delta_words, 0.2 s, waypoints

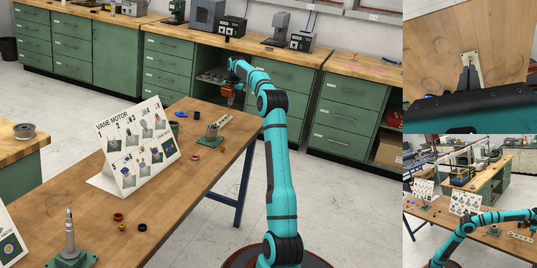R 256 831 2135, 0 100 0, 90 0 -44, 3. Camera 924, 5 44 90, 99 -11 0

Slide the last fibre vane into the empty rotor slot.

R left 14 up 41 near 51 cw 14 close 3
